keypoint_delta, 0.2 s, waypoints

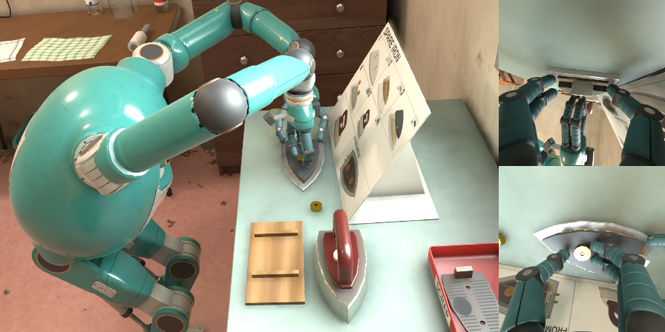R 50 787 1104, 0 100 0, -26 0 97, 31, tips 0 -27 147, 12 21 147, -12 20 147. L 56 806 1213, -8 61 -79, 100 6 -5, 76, tips 0 47 145, 12 -46 146, -12 -46 147. Base. Camera 830, -6 59 81, 100 9 0

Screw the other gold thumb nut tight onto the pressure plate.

R500496500499500506501500495t500506499i500500500m500501500 L500508500491505501500500501t500499501i500500500 B500500500
